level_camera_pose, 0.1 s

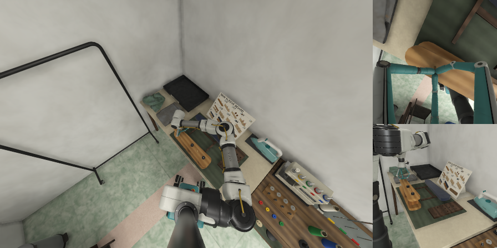R -59 1074 513, 0 100 0, 64 0 -77, 3, tips 0 -7 167, 7 4 167, -7 4 167. Base. Camera 1993, 0 87 49, 100 0 0
R485769378500600500564500423003t500500500i500500500m500500500 B500500500

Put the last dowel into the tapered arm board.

R485771378500600500564500423000t500504500i496498500m504498500
